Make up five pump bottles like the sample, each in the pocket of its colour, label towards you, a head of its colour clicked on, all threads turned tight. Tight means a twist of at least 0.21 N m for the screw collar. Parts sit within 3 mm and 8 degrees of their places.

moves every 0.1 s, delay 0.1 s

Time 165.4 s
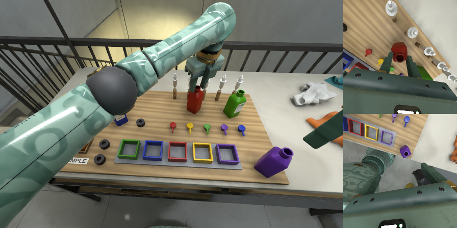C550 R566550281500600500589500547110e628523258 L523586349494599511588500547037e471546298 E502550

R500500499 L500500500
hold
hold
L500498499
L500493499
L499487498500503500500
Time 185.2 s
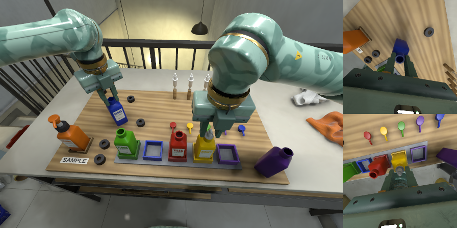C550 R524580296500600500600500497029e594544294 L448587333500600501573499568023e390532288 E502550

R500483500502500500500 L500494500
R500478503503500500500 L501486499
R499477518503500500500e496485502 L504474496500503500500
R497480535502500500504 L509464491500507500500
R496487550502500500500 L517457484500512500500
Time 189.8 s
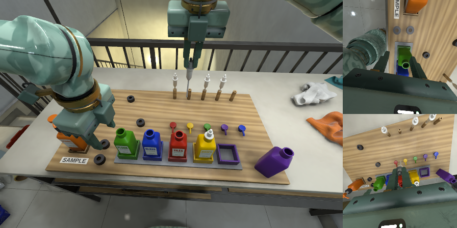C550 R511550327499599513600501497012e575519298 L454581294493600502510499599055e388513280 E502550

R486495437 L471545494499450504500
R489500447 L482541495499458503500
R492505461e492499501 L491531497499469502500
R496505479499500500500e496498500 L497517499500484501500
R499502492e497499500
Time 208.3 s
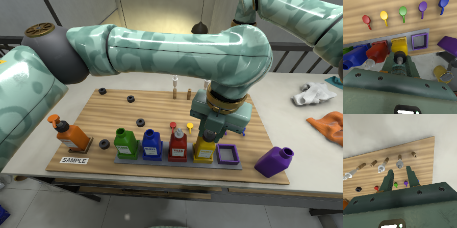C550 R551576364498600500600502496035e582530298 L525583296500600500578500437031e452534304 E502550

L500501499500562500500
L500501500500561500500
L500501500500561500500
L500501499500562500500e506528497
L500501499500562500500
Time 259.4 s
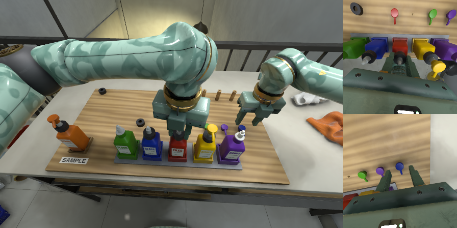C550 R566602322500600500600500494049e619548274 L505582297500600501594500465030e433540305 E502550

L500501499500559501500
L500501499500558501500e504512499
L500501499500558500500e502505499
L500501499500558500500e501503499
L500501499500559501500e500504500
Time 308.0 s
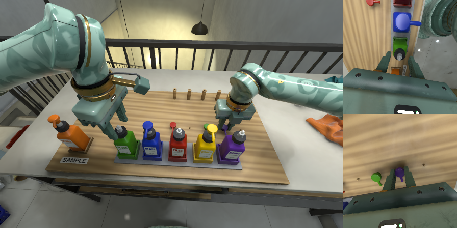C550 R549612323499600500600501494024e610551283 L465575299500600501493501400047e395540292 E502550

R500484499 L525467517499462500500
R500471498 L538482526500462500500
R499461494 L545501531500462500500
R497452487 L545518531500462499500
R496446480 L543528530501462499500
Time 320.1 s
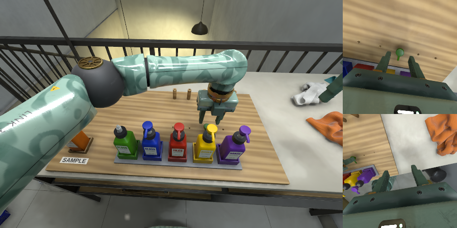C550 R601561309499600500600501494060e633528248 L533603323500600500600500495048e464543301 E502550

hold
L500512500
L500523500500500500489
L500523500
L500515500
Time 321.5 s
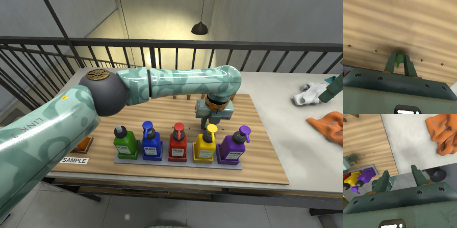C550 R601561309499600500600501494060e633529248 L533612323500600501600500495023e465549300 E502550

L499484499
L495473497
L489463496
L478457493
L468455489499500500500
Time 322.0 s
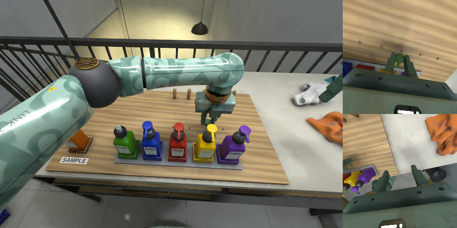C550 R601561309499600500600502494060e633529248 L531602323500600501600500495023e461543302 E502550

L460457486
L455461484e455468503
L453465483e453470499
L451467482e452473495
L449470481e450476491
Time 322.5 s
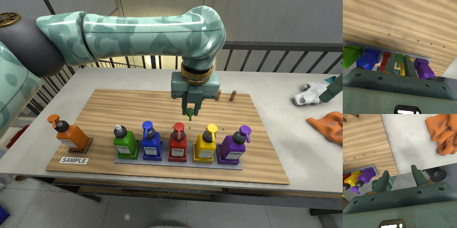C550 R601561309498600500600502494060e633528248 L509579314501600501600499495023e433524303 E502550

L448473481
L447476481
L446477481
L445481481
L446486481
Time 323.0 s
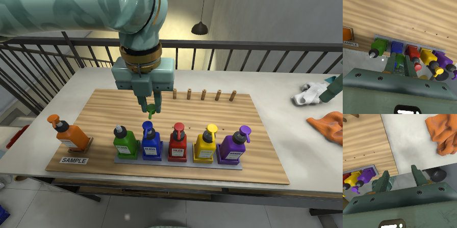C550 R601561309498600500600502494060e633528248 L484567306501600501600499495023e411517297 E502550

L456497484
L469506488
L484507494
hold
hold
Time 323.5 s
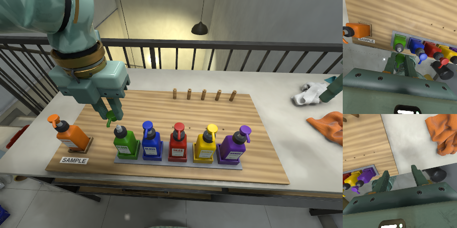C550 R601561309499600500600501494060e633528248 L465565299500600501600500495023e393518286 E502550

hold
hold
L500508500
L500517501
L499518500
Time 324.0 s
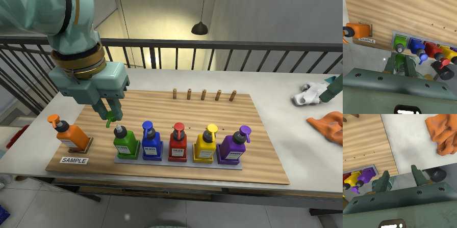C550 R601561309499600500600501494060e633528248 L465568299500600501600500495023e393520287 E502550

L499514500
L500510499
L500509499
L500510499
L500512500
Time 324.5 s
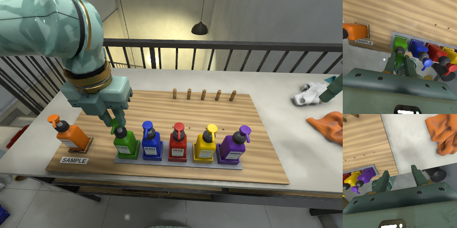C550 R601561309499600501600501494060e633529249 L464574300500600501600500495023e392524288 E502550

L499513499
L499514499
L499514499
L499511500
hold
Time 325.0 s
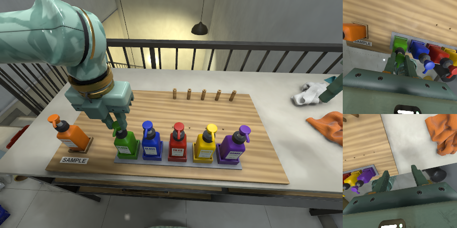C550 R601561309499600501600501494060e633529249 L465576300500600501600500495023e392525289 E502550

L499509499
L499505499
L499501499
L499498499
L499495499
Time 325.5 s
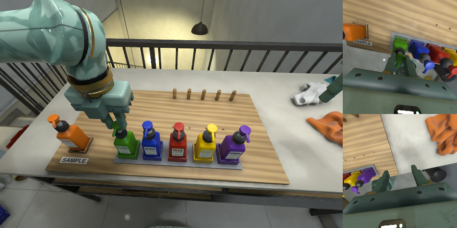C550 R601561309499600500600501494060e633529248 L465576299500600501600500495023e392525288 E502550

hold
hold
L501499500
hold
hold
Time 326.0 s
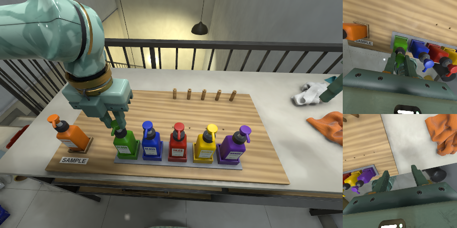C550 R601561309499600500600501494060e633528248 L465575299500600501600500495023e393524288 E502550

hold
L499500499
L499501499500500500518
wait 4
L500499500
L500496500
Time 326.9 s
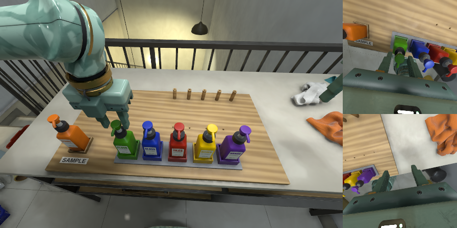C550 R601561309499600500600501494060e633528248 L464575299500600501600500495041e393524288 E502550

L500488499
L499480499500500500519
L495471501
L488466503
L477466504
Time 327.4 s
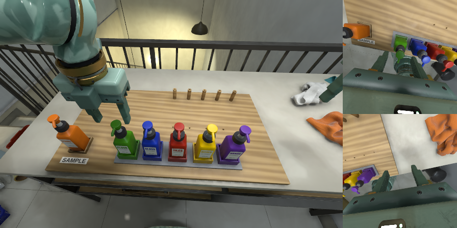C550 R601561309499600500600501494060e633528248 L463565300500600501600500495060e391517285 E502550

L469471506
L470484506
L477497505
L487502502
hold
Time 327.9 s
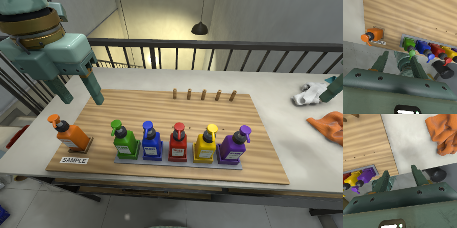C550 R601561309499600500600501494060e633528248 L450556302500600501600500495060e383516276 E502550

hold
hold
hold
L500500500
hold
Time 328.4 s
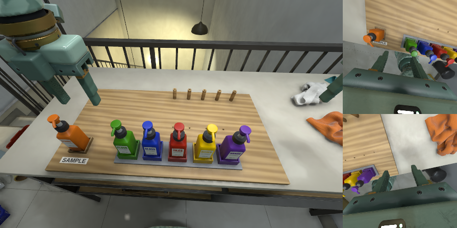C550 R601561309499600500600501494060e633528248 L449556302500600501600500495060e383516276 E502550

hold
hold
hold
hold
hold
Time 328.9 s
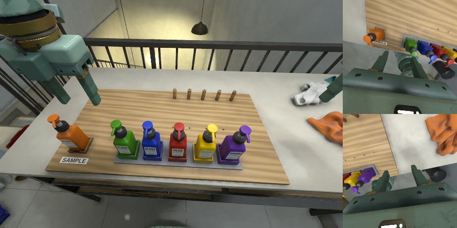C550 R601561309499600500600501494060e633528248 L450556302500600501600500495060e383516276 E502550

done
